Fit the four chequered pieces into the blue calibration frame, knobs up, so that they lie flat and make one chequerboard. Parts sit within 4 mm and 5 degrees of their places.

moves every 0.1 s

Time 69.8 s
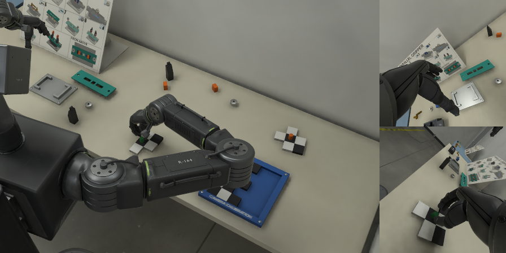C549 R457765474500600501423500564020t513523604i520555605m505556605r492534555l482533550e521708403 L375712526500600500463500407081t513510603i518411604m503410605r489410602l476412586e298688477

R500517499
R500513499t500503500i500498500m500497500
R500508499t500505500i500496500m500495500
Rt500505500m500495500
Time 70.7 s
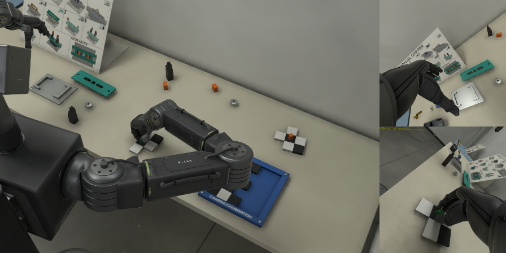C549 R457770474500600500423500564009t513527605i520549605m505548606r492534555l482533550e521710404 L375712526500600500463500407081t513510603i518411604m503410605r489410602l476412586e298688477

R500493499t501516495i499496498m499495497r500500497l500500498
R500484499t502518493i499493497m499492496e501491501
R500477499t501516494l501500498e502488500
R499479499t501515495r500500498l501500498
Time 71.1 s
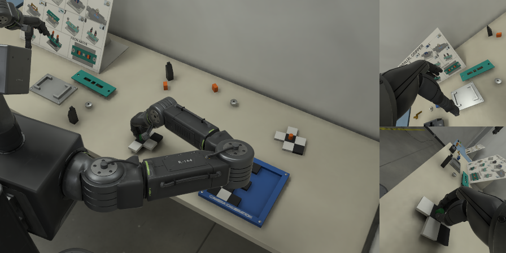C549 R457766474500600500423500564005t513531604i520550605m505548605r492534553l482533548e521708404 L375712526500600500463500407081t513510603i518411604m503410605r489410602l476412586e298688477

R500486499t501512496m500493497r500500498
Rt501514495i498492497m500492496r500500498l500500498
Rr500500498l500500498
Rr500500498
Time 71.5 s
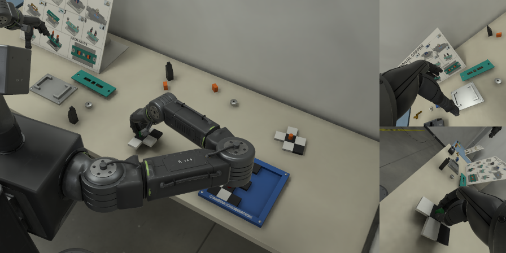C549 R457763474500600500423500564006t513531604i520550605m505548605r492534550l482533545e521707403 L375712526500600500463500407081t513510603i518411604m503410605r489410602l476412586e298688477

Rr500500498l500500498
R500497499
R501494498
R506487495499503500500r500501499l500501499
R515480489499508500500
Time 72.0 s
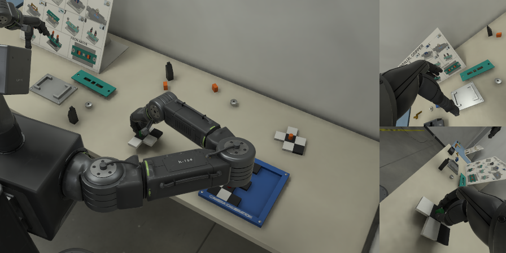C549 R457761474500600500423500564006t513531604i520550605m505548605r492534548l482533544e522706403 L375712526500600500463500407081t513510603i518411604m503410605r489410602l476412586e298688477

R526479481499515500500
R537484474500520499500
R544491470500524499500m500493497r499501499l500501499
R548495468500526498500
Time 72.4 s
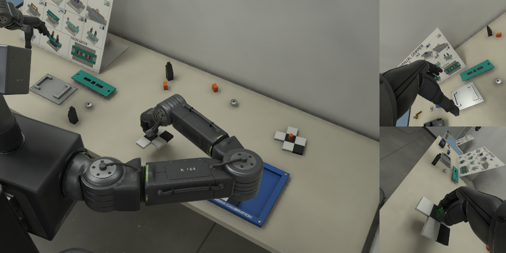C549 R467756467501600500437501577006t513531604i520550605m505548605r492535548l482534543e524703389 L375712526500600500463500407081t513510603i518411604m503410605r489410602l476412586e298688477

R549498468500527498500
R549499467500527498500
R549500467500527498500
R548499467500527498500
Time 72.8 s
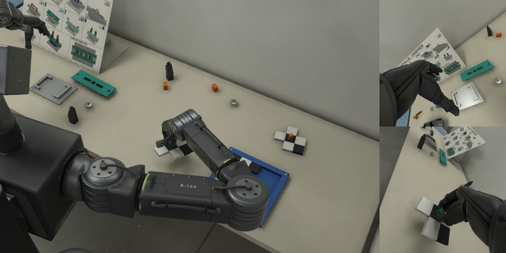C549 R483756457502600500463501593006t513531604i520550605m505548605r491535547l482535542e524700369 L375712526500600500463500407081t513510603i518411604m503410605r489410602l476412586e298688477

R548499467499526498500
R549499468500526498500
R549499468500526498500
R549500467500527498500e483493458
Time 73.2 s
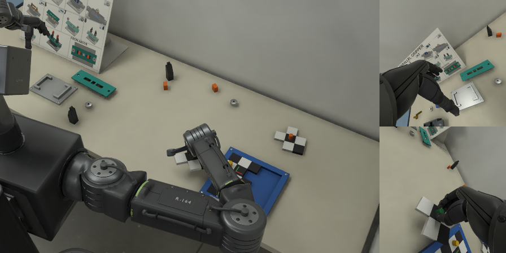C549 R499756447504600499491501600006t513531604i520550605m505548605r491535547l482535542e520697353 L375712526500600500463500407081t513510603i518411604m503410605r489410602l476412586e298688477

R548500467500527498500e483495461
R548499467501527498500e481496465
R548499467501527498500e482497470
R548499467501527498500
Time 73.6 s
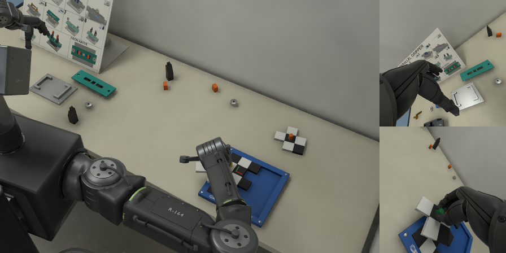C549 R515756436505600498521501598006t513531604i520550605m505548605r491535547l482535542e513696341 L375712526500600500463500407081t513510603i518411604m503410605r489410602l476412586e299688477

R549499467501527497500
R549499467501527497500
R546500469501525497500
R542502471501523498500
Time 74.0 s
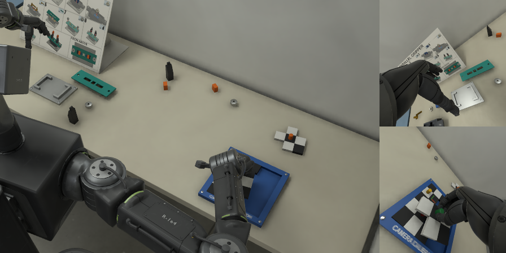C549 R530756426507600498549499587006t513531604i520550605m505548605r491535547l482535542e508694333 L375712526500600500463500407081t513510603i518411604m503410605r489410602l476412586e298688477

R533509477500518498500
R522519485500512499500
R511524492500507499500e503506503
R504522497
